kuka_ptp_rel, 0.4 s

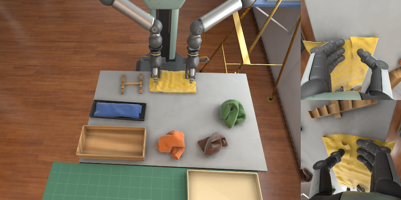R joints 111 12 -122 101 -58 -7 -2, 586 -40 804, 36 0 -93, -93 0 -36, 29, tips 0 -25 145, 23 22 146, 0 22 146, -23 22 146. L joints 106 35 -116 109 -63 -15 -18, 589 174 805, 38 1 -92, 92 -1 38, 29, tips 0 24 145, 23 -23 146, 0 -22 147, -23 -22 146. Torso joints 607. Base. Camera 1435 9 1870, -54 -6 -84, -5 100 -4

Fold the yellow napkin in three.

R: PTP_REL {A1 0.01, A2 0.05, A3 0.19, A4 1.08, A5 -0.30, A6 -0.51, A7 0.90}
R: GRIP(31.3)
R: SET_index({index_x 0.0, index_y 1.7, index_z 0.2})
L: PTP_REL {A1 -0.01, A2 0.25, A3 0.03, A4 1.21, A5 -0.30, A6 -0.52, A7 0.87}
L: GRIP(32.0)
L: SET_ring({ring_x 0.0, ring_y -1.7, ring_z 0.2})
